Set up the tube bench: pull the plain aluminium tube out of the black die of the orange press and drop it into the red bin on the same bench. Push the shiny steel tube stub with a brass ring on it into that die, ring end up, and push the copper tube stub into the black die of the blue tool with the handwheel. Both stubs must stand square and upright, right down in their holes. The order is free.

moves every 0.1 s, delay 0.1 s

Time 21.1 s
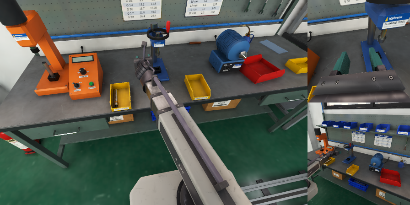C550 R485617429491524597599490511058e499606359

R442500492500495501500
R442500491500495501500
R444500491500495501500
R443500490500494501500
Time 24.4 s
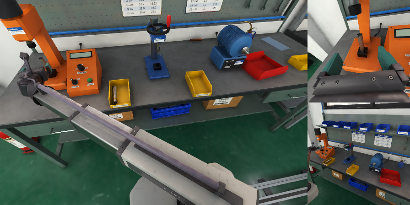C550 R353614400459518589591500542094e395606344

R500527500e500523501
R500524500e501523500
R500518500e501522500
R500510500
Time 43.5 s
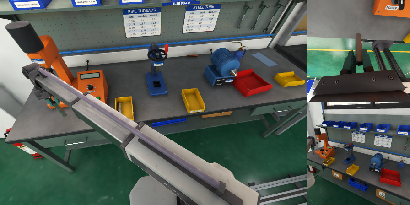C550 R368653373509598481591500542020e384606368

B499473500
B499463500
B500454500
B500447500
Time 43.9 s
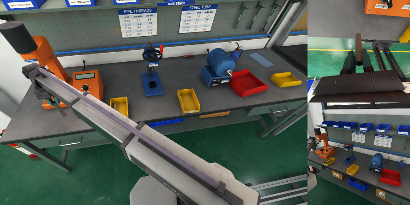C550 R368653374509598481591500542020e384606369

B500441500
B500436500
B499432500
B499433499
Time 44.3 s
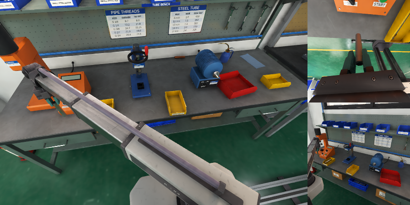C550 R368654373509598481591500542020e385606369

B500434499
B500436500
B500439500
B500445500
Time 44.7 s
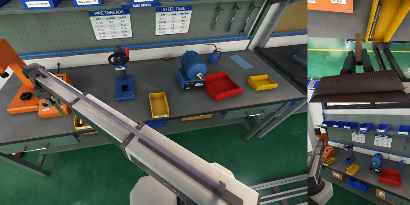C550 R368653373509598481591500542020e384606368

B499453500
B500462500
B500472500
B500482500
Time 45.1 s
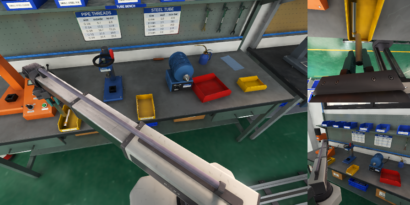C550 R367653373509598481591500542020e385606369

B500492500
hold
hold
hold
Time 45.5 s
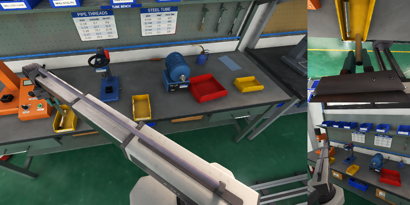C550 R368653373509598481591500542020e384606369

hold
hold
hold
hold
R512500502501501500500
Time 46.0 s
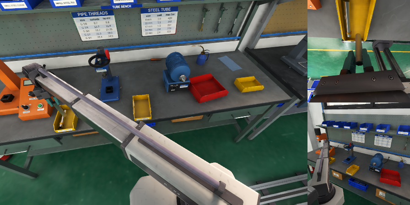C550 R368653373509598481591500542020e384606368

R525501504502501501500
R539501507504502502500
R547501509505503503500
R552501511506503503500
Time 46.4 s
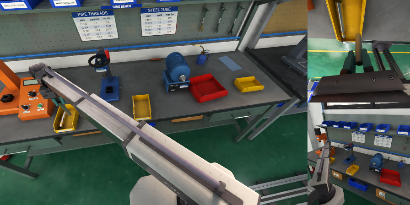C550 R377654375507598484591500541020e393606368

R553501511506503503500
R553501512507503503500
R552502513508503503500
R551501514509503503500
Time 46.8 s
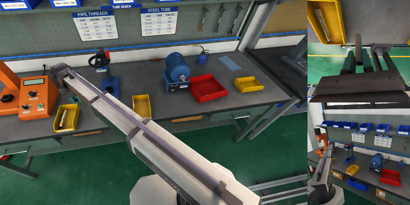C550 R398654380502600493593501537020e417606367

R551500515510503504500
R551499518511504504500
R550498519512504504500
R549497522513503505500
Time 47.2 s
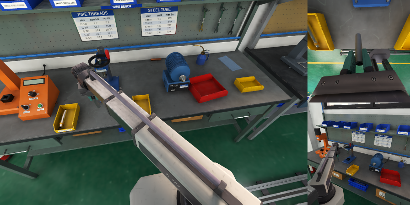C550 R422654387495600508595502532020e444606365

R549495524514503505500
R547493527516503505500
R545491530517503505500
R543489532518503504500
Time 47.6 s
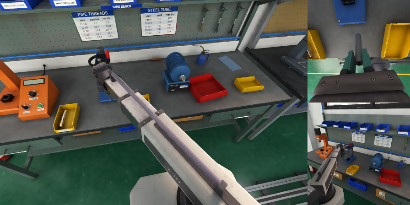C550 R440652396489596526596503529020e461606364

R541487534518503504500
R539485536518503504500
R538483538519503504500
R536481538519503504500
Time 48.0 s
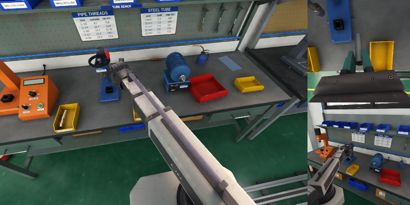C550 R459647412485584552597502525020e481606366

R535479539519503504500
R534478540519503503500
R534477540519502503500
R534476539518502502500
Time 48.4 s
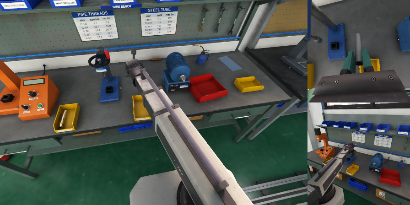C550 R472639426483569570598501522020e491606369

R534475539518503502500
R534475539517503503500
R535475538517503503500
R536475537516504502500
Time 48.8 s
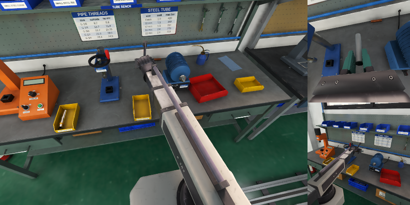C550 R487630442484549585598500519020e502606377

R536476535515504502500
R532479530513503502500
R528483524511503502500
R521487518508502501500
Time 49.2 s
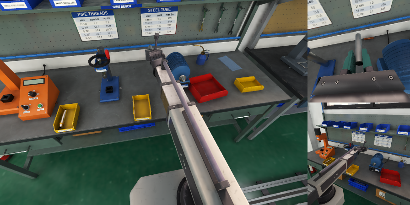C550 R501620456487530594599499514020e513606385

R514491512505501501500
R508496506503501501500
hold
hold
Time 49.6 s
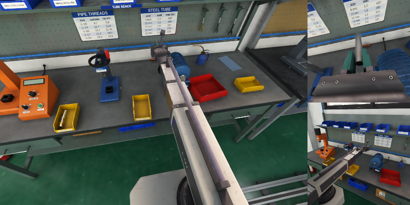C550 R508617461488523597599500512020e518606389

hold
hold
R500504500e500504500
R500509500e500510500
R500514500e500515500
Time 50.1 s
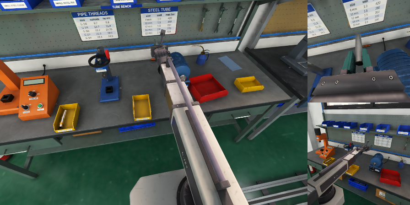C550 R508617461489522597599500512020e518606389

R500518500e500518500
R500523500e500521501
R500527500e500523501
R500530500e500523501
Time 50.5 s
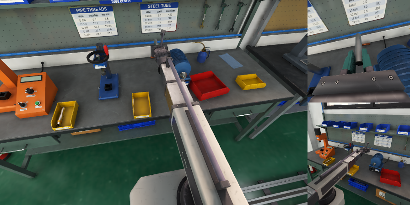C550 R508617461489523597599500512020e518607389

R500530500e500523501
R500527500e500523501
R500526500e500523501
R500526500e500523500
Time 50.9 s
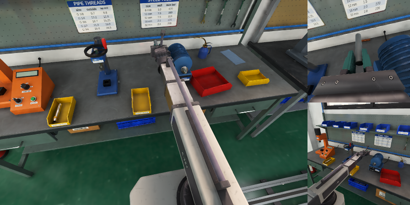C550 R508617461489524596599500512020e518607390

R500526500e500523500
R500526500e500523500
R500526500e500523500
R500526500e500523500
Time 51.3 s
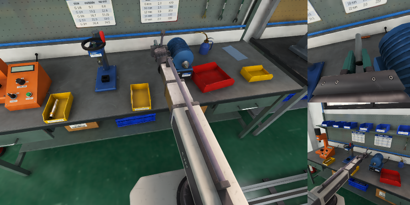C550 R508617461489524596599500512020e518607390

R500525500e500523500
R500527500e500523501
R500527500e500523501
R500526500e500523500
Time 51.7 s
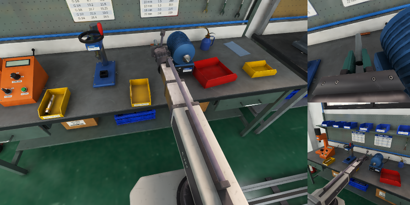C550 R508617461489524596599500512020e518607390

R500526500e500523500
R500526500e500523500
R500526500e500523500
R500526500e500523500
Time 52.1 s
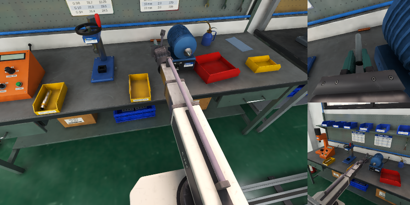C550 R508617461489524596599500512020e518607390

R500526500e500523500
R500526500e500523500
R500524500e500523500
R500520500e500523499
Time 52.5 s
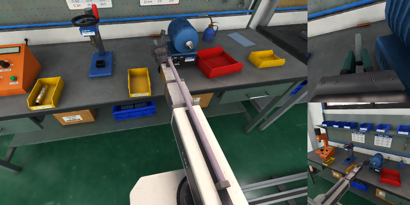C550 R508617461489524596599500512020e518607390

R500515500e500518499
R500509500e500510500
hold
hold
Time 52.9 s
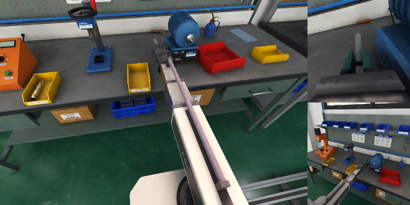C550 R508616461489522597599500512020e518606389

hold
hold
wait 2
R495500508
R490500517
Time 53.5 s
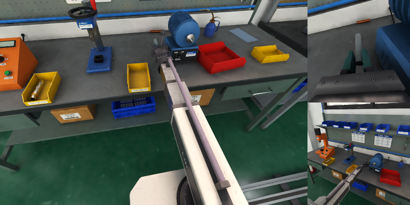C550 R508616461489522597599500512020e518606390

R487500530
R487500538
R488500543
R489500544
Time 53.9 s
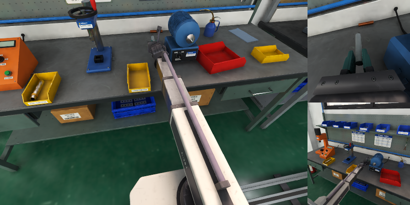C550 R502617475489522597599500512020e514606401

R491500544
R492500544
R494500544500501500500
R496500544500502500500
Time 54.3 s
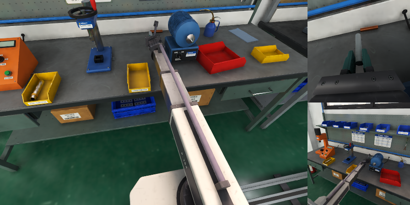C550 R499617493489523597599500512020e509606419

R497500545500502500500
R499499543501502500500
R501499538501503500500
R502499532
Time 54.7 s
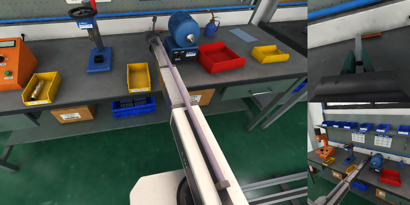C550 R498617513492522597600500508020e506606441

R502500524500502500500
R502500517500502500500
R502499512
R502499508
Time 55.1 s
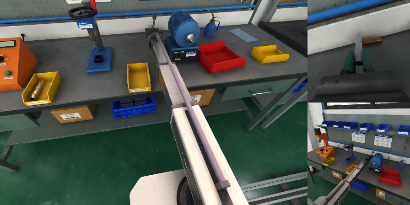C550 R498617521495523597600500505020e506606448

hold
hold
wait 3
R499500500
hold
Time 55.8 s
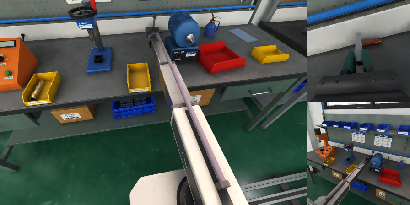C550 R499617522495522597600500505020e506606450

hold
R500499500
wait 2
R500500500500501500500
hold
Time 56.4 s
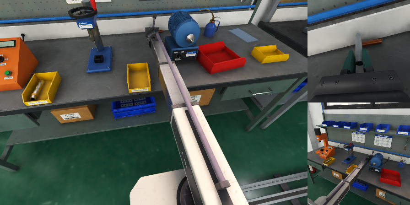C550 R499617522495522597600500505020e506606450

hold
hold
R500502500
R500507500e501507500
R500512500e501512500
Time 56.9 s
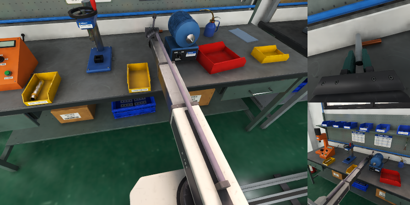C550 R498617522496522597600500504020e505606450

R500512500e501512500
hold
hold
hold
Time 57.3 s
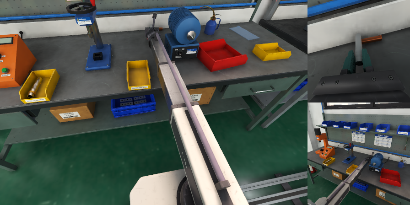C550 R499617522496522597600500504020e505606450

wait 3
R500501500
R500502500
R500504500
R500504500
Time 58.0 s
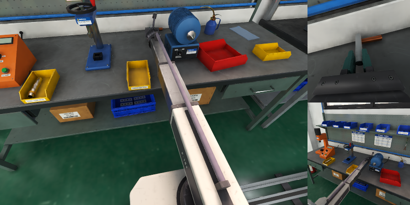C550 R498617522496523597600500504020e505606451

R500503500
R500503500
R500500500
hold
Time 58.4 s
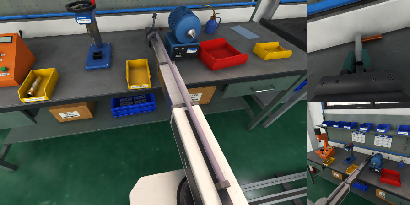C550 R499616523496522598600500504020e505606450

hold
hold
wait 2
R500501499
R500501494499500500500
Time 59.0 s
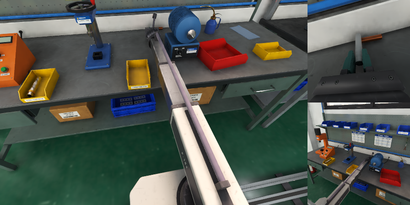C550 R499617522496522597600500504020e505606450

R501501488
R502501480
R502501475
R501498475501500500500
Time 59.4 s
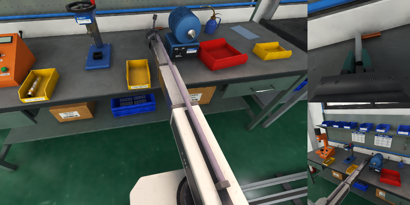C550 R499617516496523597600500504020e506606446

R501495480503500500500
R501495487503500500500
R501496492502500500500
hold
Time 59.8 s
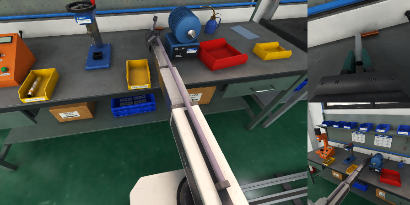C550 R499615509496520598600500504020e506606437

R500498499501500500500
hold
hold
hold
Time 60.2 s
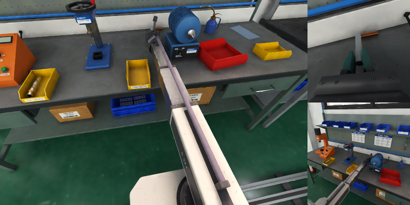C550 R499615508496519598600500504020e506606436

hold
hold
R501500500
hold
R501500500
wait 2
R500500511
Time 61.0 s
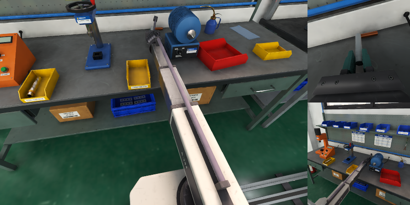C550 R500615508496519598600500504020e507606436

R499500521
R498501529
R498500528
R499500523
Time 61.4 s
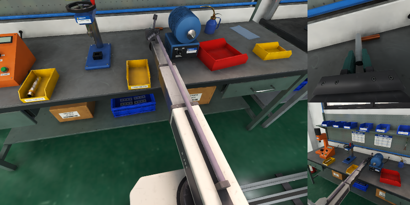C550 R499615517496519598600500504020e506606443

R500500516500501500500
R500502508499501500500
R499504502497500500500
R499504500
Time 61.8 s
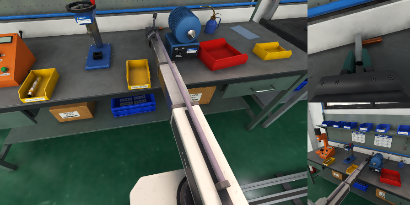C550 R499616523497520598600500503020e505606451

R500503499498500500500
R501502495
R501501490499500500500
R502501484499499500500
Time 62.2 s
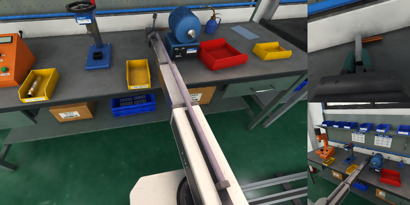C550 R499617521496522597600500504020e506606449

R502500480
R502498482501499500500
R501496487503500500500
R501496492503500500500
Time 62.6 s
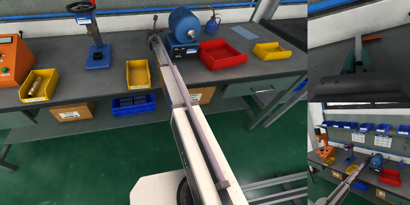C550 R500616514495522597600500505020e507606443

R501497495502500500500
hold
hold
R500499500
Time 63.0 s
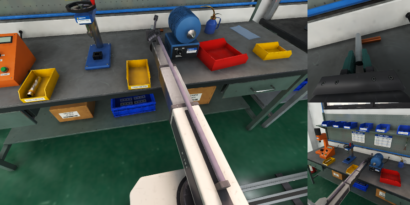C550 R500615513495519598600500505020e507606440

hold
hold
hold
hold
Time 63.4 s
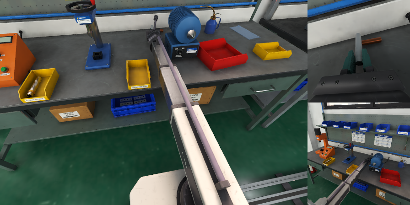C550 R500615513495519598600500505020e507606440

hold
hold
R499499507500500500500
R498500515
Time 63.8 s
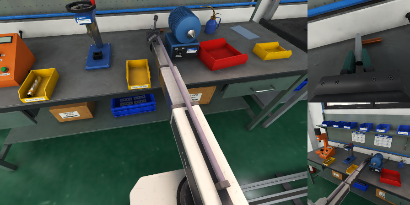C550 R500615513495519598600500505020e507606440

R497500521500501500500
R498500521500502500500
R498500516
R499500511
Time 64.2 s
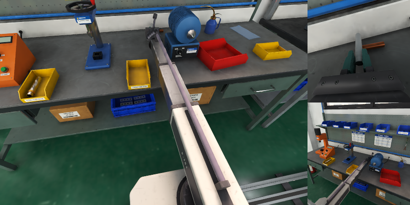C550 R499615521497519598600500503020e506606447

R499502505499500500500
R500504502497500500500
R500504500497500500500
R500503499
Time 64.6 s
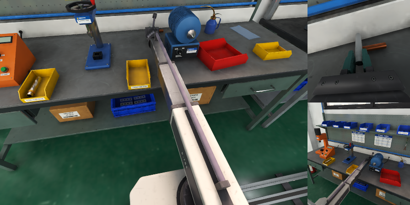C550 R499616523497522598600500503020e505606451

R501502495499500500500
R501501489
R502501482
R503501478499499500500
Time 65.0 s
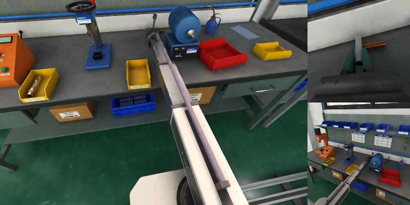C550 R499617520497523597600500503020e505606449

R503501475
R503500473500499500500
R503500471500499500500
R503500471500499500500
